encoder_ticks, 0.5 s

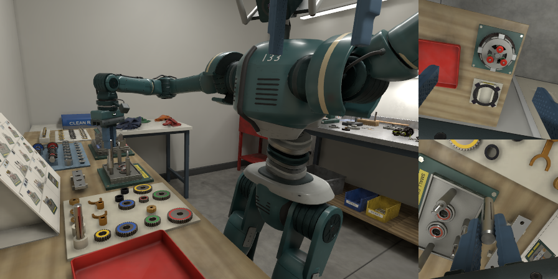R joints 65 70 -65 104 82 -94 83, 430 -368 159, 0 0 -100, 77 64 0, 16. L joints 5 126 29 117 -43 98 -141, 289 300 433, 0 0 -100, 0 100 0, 110. Torso joints 476. Base. Camera 564 515 379, -50 -83 -23, -86 51 3
2792,2839,1310,3237,2982,978,2989,16,2103,3476,2377,3383,1564,3168,445,110,476,0,0,2048

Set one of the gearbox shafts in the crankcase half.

2708,3031,1312,3208,3036,1090,2784,0,2103,3476,2377,3384,1564,3168,445,110,477,0,0,2048
